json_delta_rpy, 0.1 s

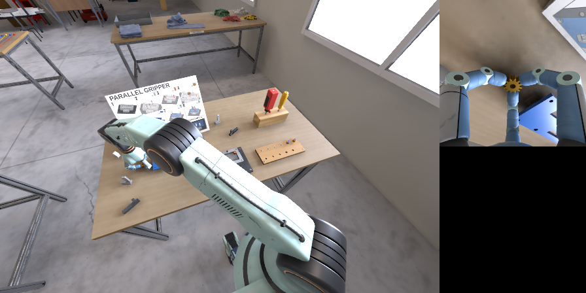R 495 434 7, 0 1 -100, 22 -97 -1, 22, tips 0 -19 132, 17 9 132, -16 9 133. Base. Camera 41 187 658, 55 -19 -81, -32 -95 0

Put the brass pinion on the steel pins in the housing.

{"arm": {"position": {"x": 0.0, "y": 0.0, "z": 6.5}, "grip": 0.05}}
